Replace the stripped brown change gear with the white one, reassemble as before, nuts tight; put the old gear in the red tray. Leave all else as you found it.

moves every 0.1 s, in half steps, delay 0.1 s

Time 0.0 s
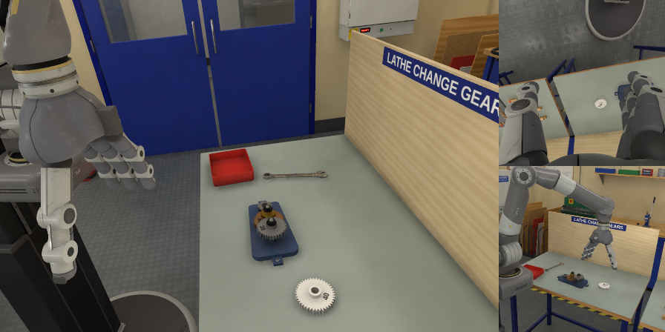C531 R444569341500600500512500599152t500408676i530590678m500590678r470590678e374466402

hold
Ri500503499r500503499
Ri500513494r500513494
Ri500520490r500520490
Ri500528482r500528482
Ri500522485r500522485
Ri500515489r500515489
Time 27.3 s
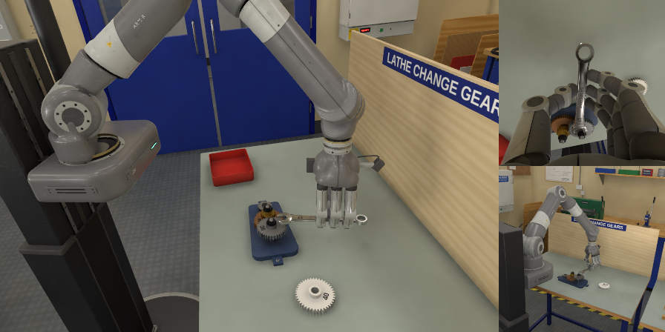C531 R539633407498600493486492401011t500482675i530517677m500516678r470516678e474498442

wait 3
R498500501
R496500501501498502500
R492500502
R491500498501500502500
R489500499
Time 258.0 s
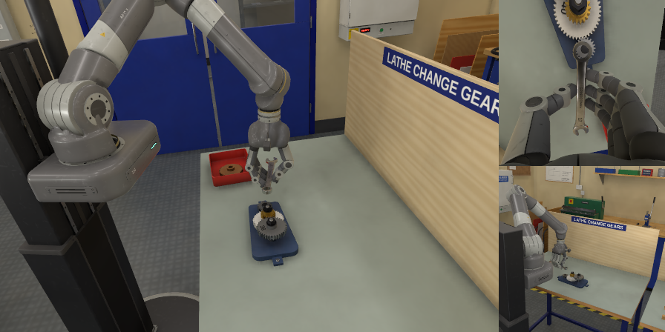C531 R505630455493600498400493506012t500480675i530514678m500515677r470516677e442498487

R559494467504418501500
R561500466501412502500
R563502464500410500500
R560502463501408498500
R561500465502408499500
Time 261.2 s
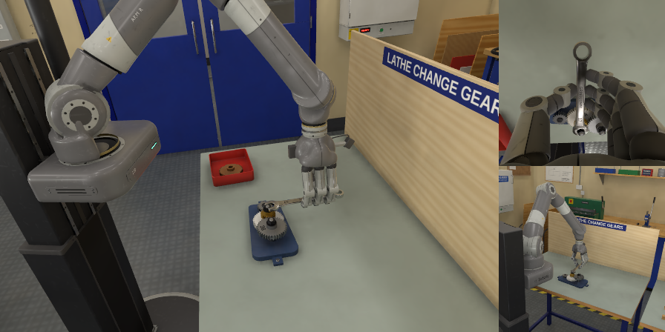C531 R531634429500600492514493401011t500480675i530514678m500515677r470516677e465494456

R493500496
hold
hold
hold
R500498494500506500500
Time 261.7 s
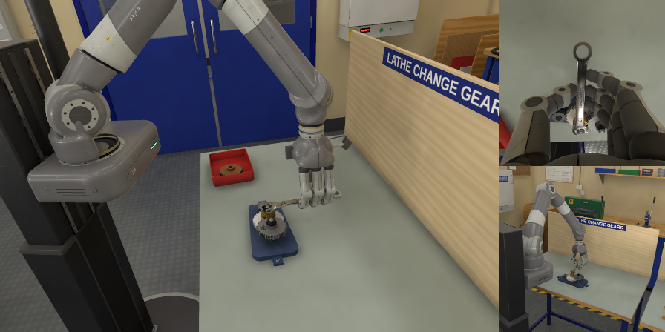C531 R530634429500600492514493401011t500480675i530514678m500515677r470516677e465494456

R500498485500512500500
R502500477501518502500
R503500472501522502500
R500500471500522500500
R500498469499522498500
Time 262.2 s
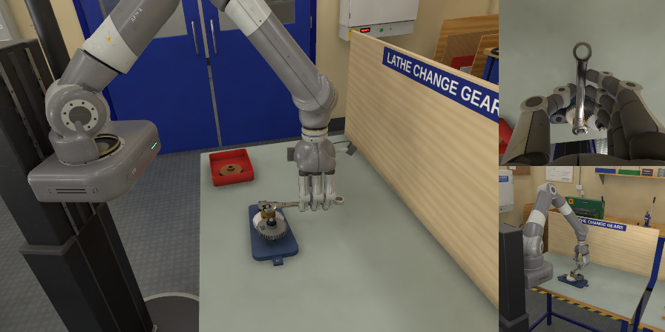C531 R530634423498600493497493400011t500480675i530514678m500514677r470515677e467495455

R497498466498524501500
R495500466498524501500
R495500468500522500500
R493498467500520500500i500491496m500492497r500492497
R492498469498518501500
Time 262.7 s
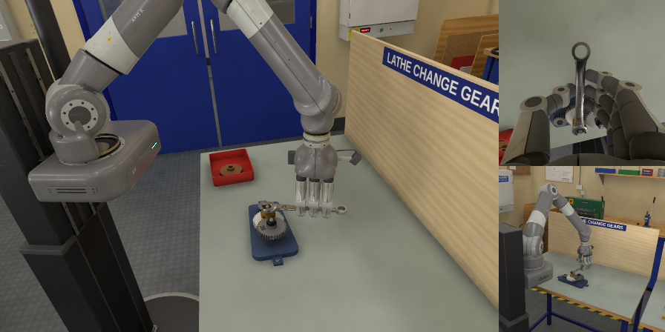C531 R530634417497600494476493403012t500478675i530513677m500513677r470514677e469496454

R492500471498516501500
R491500474498512501500
R491498474498510501500
R492498477498510501500
R493500481
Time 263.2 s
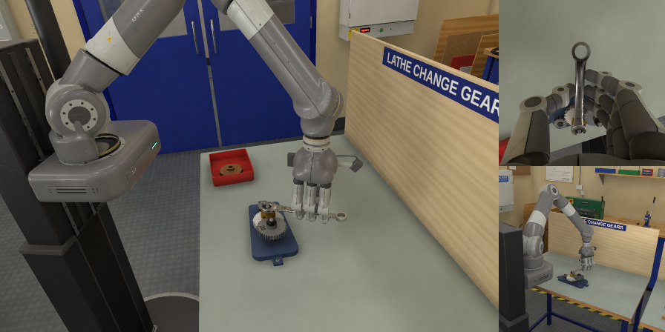C531 R529634413496600494465493407012t500478675i530512677m500513677r470513677e469496453

R494500485498502501500
hold
R494500487
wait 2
R499500496498496501500
R502500506498494501500
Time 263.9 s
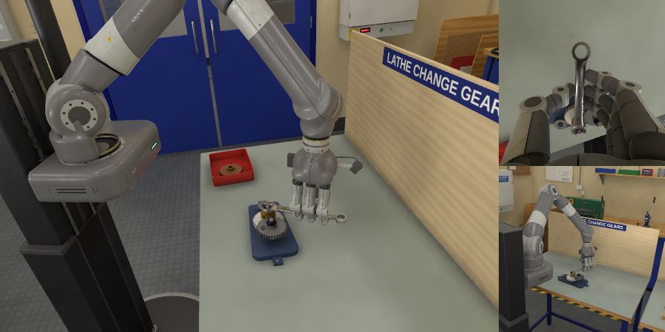C531 R529634413496600494464493407012t500478675i530512677m500513677r470513677e469497453

R503500512500492500500
R506500515500490500500t500521492i500492497
R511500511
R516498504
R521498500
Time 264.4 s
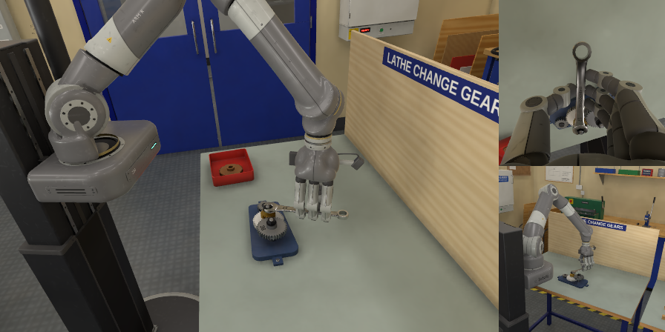C531 R531634415497600493469493405012t500480675i530514678m500515678r470515678e470498454

R525500499t500518493i500490496m500490496r500490496
R525500499
R523496500500498500500
R518482499500492500500
R516472498500482500500
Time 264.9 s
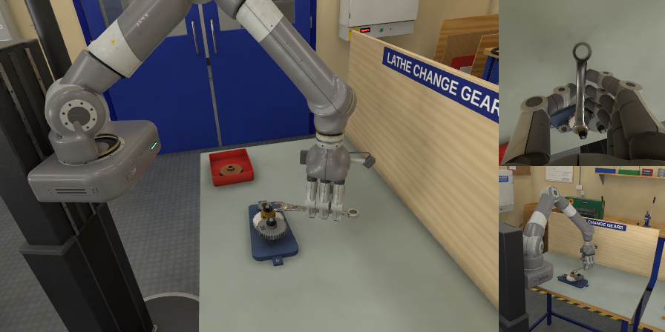C531 R537632415497600493472492404012t500480675i530514678m500515677r470515678e472500454

R520480497500466500500
R524496497500456500500
R509512495500468500500
R490522492500484500500
R488514495502492499500
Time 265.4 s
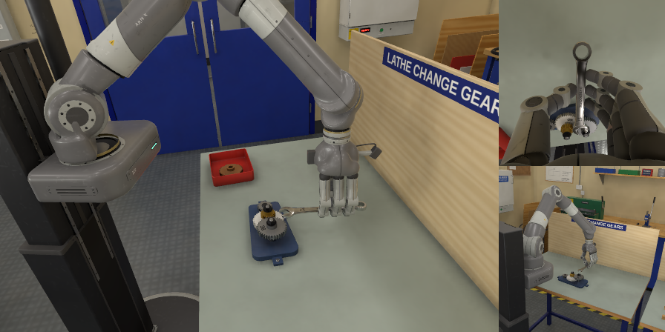C531 R540633414499600492500492400012t500480675i530514678m500515677r470515678e473499450

R495504497
R500500500500500500500
hold
hold
hold
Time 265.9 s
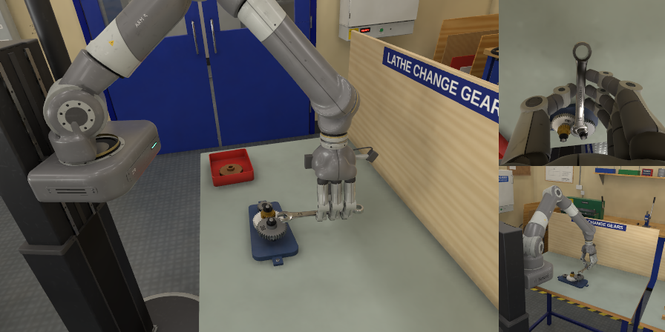C531 R540633414499600493501493400012t500480675i530514678m500515677r470515678e473499449

hold
R498498499501500502500
R493498498499502504500
R491500496
R489500497501500502500
R491500496
R491500496
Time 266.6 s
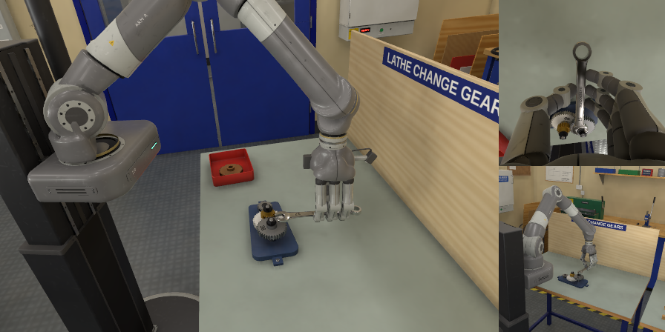C531 R538633413497600493501493400012t500480675i530514678m500515677r470515678e473499449

R491500498
R491498498
R491498496
R488500495
R489500497
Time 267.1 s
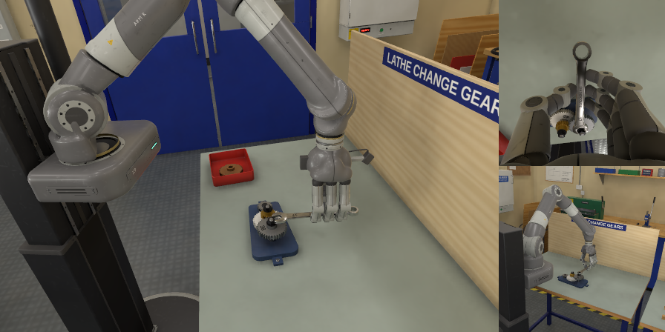C531 R535634412497600493501493400012t500480675i530514678m500515677r470515678e472497449

R489500499
R491500498
R491500496
R491500496
hold
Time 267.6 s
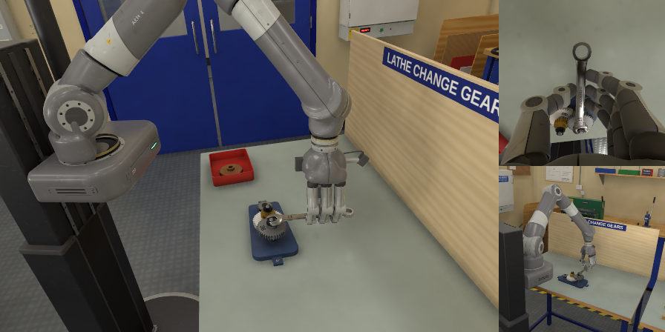C531 R533634411497600493501493400012t500480675i530514678m500515677r470515678e471496448

hold
hold
R500498494500506500500
R500498485500512500500
R498498478500518500500
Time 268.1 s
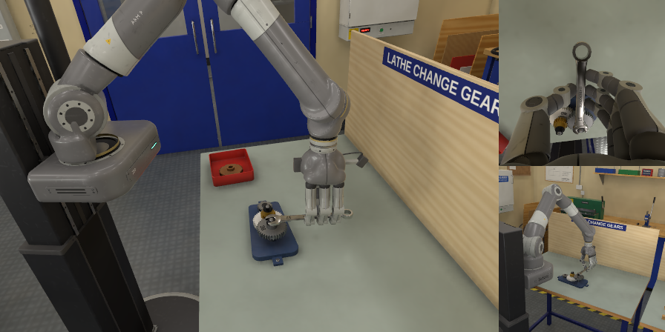C531 R532634410497600493496493400012t500480675i530514677m500515677r470515678e471497448

R496498472500522500500
R496500470500524500500
R493500469499524502500
R493500467499524502500
R490500465500524500500
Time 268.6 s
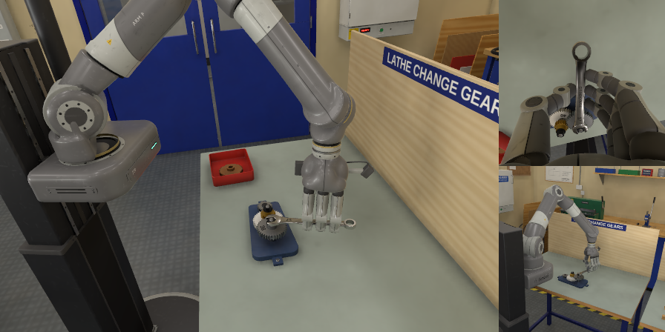C531 R532634403495600494475493404012t500479676i530513677m500514677r470515677e473498446

R489498466500522500500
R487498468498520501500
R488498470498518501500
R486498473498516501500i500493497m500492497
R486500473498514501500
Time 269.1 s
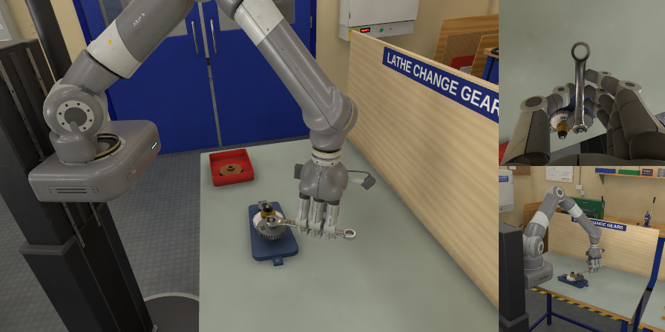C531 R530633398494600495458493410012t500478676i530512677m500513677r470514677e474499445

R487500477498510501500
R488500478499508502500
R488500480499506502500
R489500484498504501500
hold
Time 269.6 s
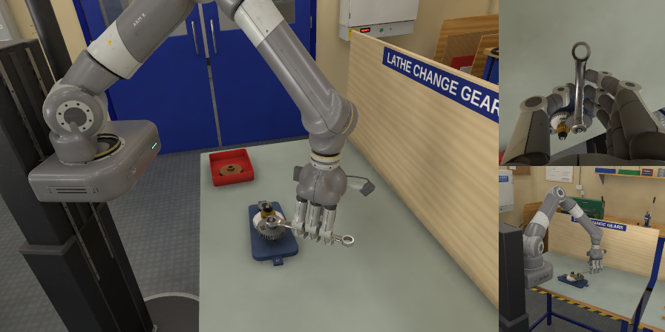C531 R529634395494600496451493413012t500478676i530512677m500513677r470513677e474499444

hold
hold
hold
R497500497499496502500
R502500506499492502500
R505500511500492500500
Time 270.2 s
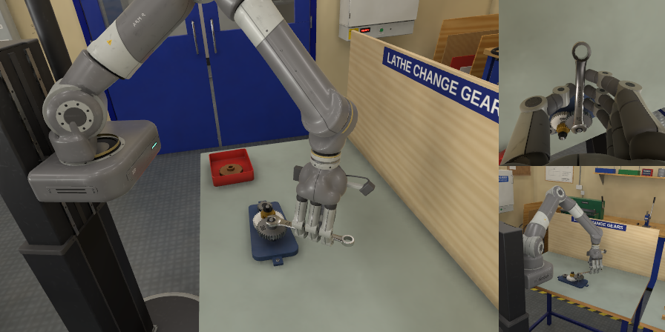C531 R529634396493600495453493412012t500478676i530513677m500513677r470514677e475499445

R506500515500492500500t500520492i500492497
R511498509
R515498502
R522500498500498500500
R526500497
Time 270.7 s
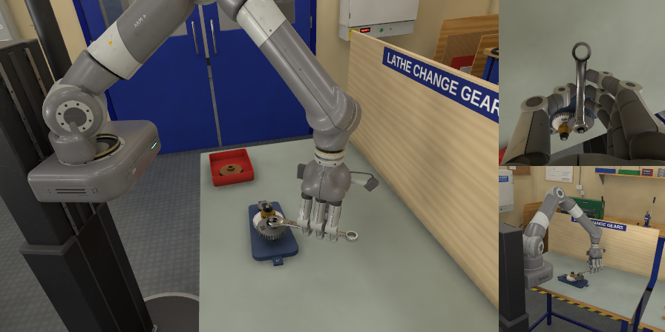C531 R533634398494600495457492410012t500479676i530514677m500514678r470515677e476501445

R526498497
R520496499
R510482508500490500500
R501468520499476498500
R491474542502454499500
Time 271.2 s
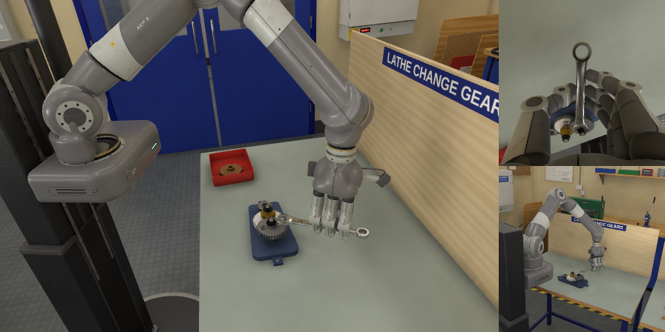C531 R537630399495600494466493406012t500479676i530514677m500514678r470515677e475500445

R486490562502432499500
R486498577500416500500
R484500585501408502500
R481500588502404501500
R482498586502404501500
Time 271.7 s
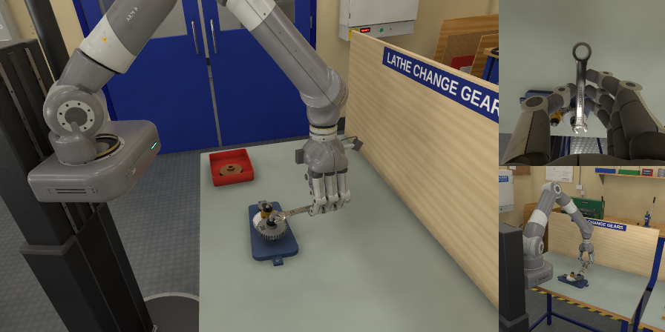C531 R533629421500600493544494410012t500479676i530514678m500514678r470515677e466491447

R482498586502404501500
R483498588501404502500
R483500588501402502500
R484500585501402504500
R484498585501404504500
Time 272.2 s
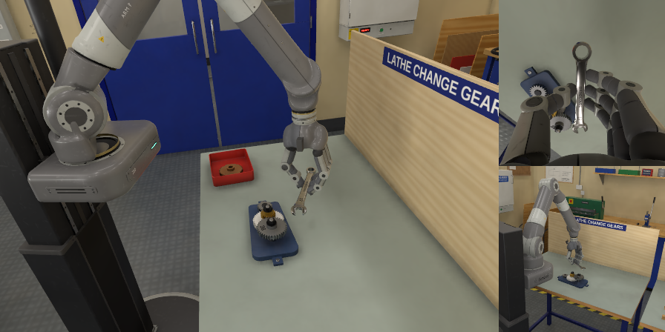C531 R528629445504600495599495484012t500479676i530514678m500514678r470515677e461486446

R485498587501404502500
R483500588501404502500e495498505
R482500586501404502500
R484498585501404502500
R484500585501404502500
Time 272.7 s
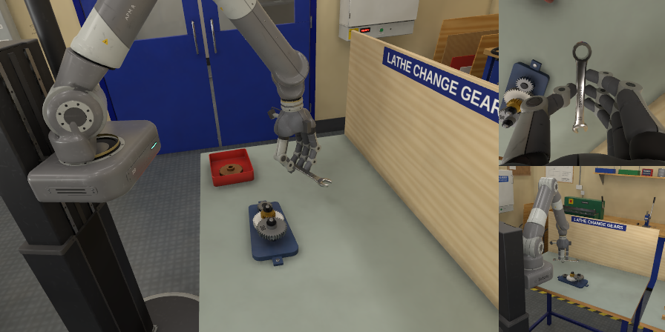C531 R523629470504600500571497571012t500479676i530514678m500514678r470515677e460485446

R484508583501406502500
R486518578500412500500
R490536555500438500500
R494554531500466500500
R497560511500486500500
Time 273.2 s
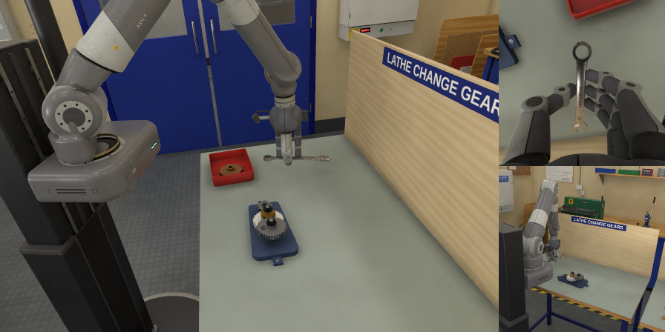C531 R520637487503600501510498599012t500479676i530514678m500514678r470515677e467492449

R501556502
R499548498
R498540499
R500522500
R500506500m500490496
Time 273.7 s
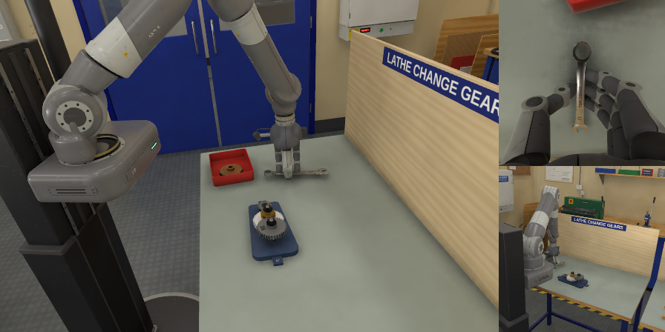C531 R520649488503600501509498600012t500480675i530514678m500514678r470515677e472500452

hold
hold
Rt500510496i500496498m500495498r500495498
Rt500500499i500499500m500499500r500499500
Rt500498500i500501500m500501500r500502500
Rt500497500i500502500m500503500r500503500
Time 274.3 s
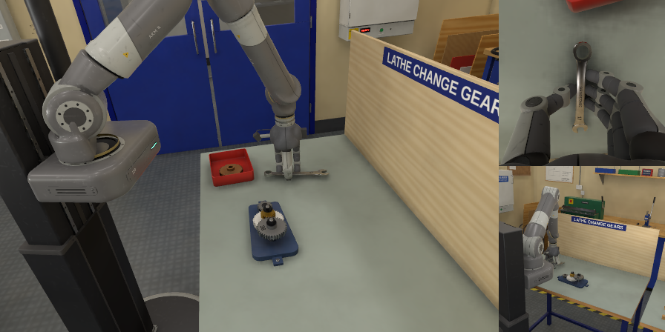C531 R520649488503600501509498600014t500478675i530515678m500516678r470516678e472500453

Rt500497500i500504500m500504500r500504500
Rt500497500
Rt500497500m500502500
Rt500497500
hold
hold
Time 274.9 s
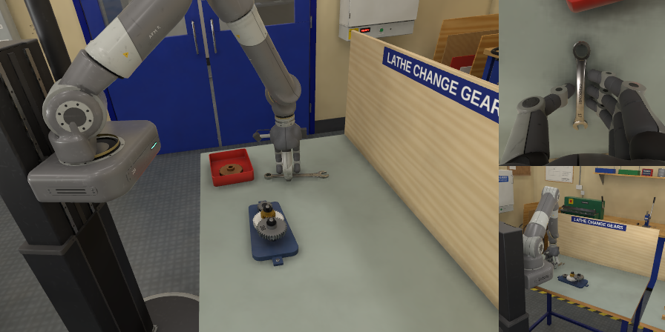C531 R520649488503600502509498600022t500474675i530518678m500519678r470520678e472499453

hold
R500476500
R500450500t500495501i500507500m500507500r500505500
R500428500t500487500i500516500m500515500r500514500
R500418500t500480500i500519500m500523500r500522500
R500408500499500502500t500482500i500520500m500520500r500520500
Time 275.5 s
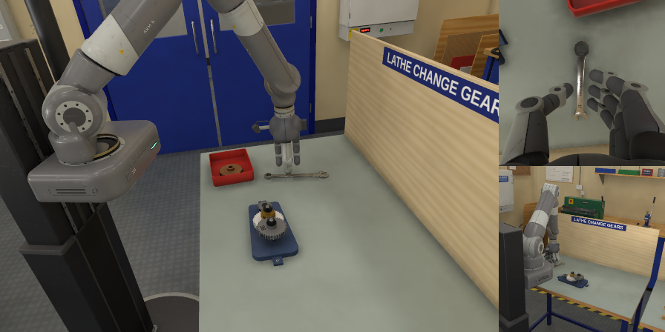C531 R520637488503600502509498600037t500467676i530527678m500528678r470527678e465491448

R500404500497500505500i500515500m500514500r500514500
R500404500r500507500
R502412499499500502500
R500430500499500504500
R500450500
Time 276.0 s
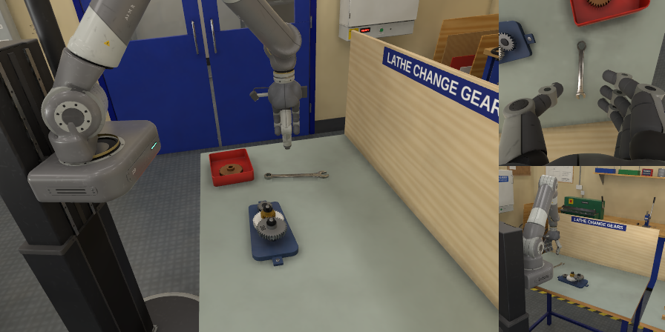C531 R520612488502600501509499600069t500453676i530545678m500545678r470545678e455481443

R502474499499500502500
hold
hold
hold
hold
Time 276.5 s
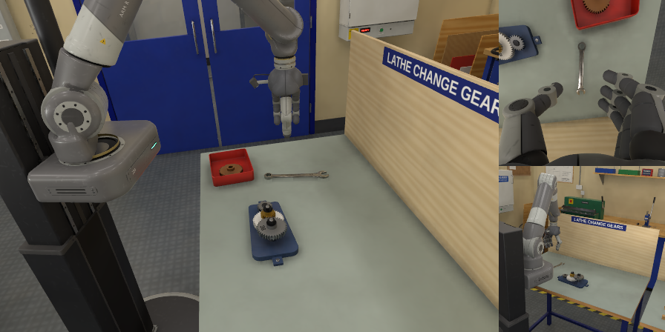C531 R520607488500600500508500600069t500453676i530545678m500545678r470545678e454480443

R500500500
hold
hold
hold
hold
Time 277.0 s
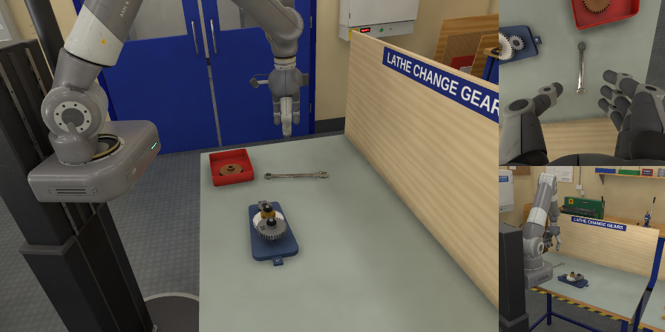C531 R520607488500600500509500600069t500453676i530545678m500545678r470545678e454480443

hold
hold
hold
hold
hold
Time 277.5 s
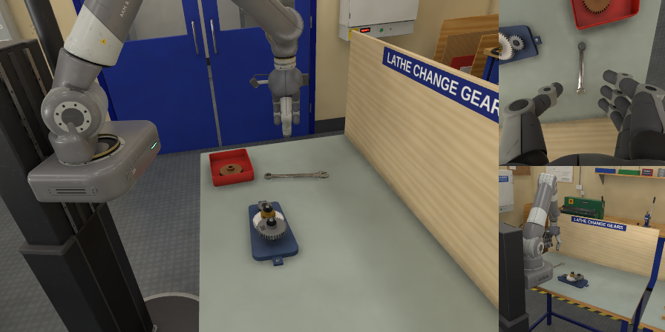C531 R520607488500600500509500600069t500453676i530545678m500545678r470545678e454480443

done
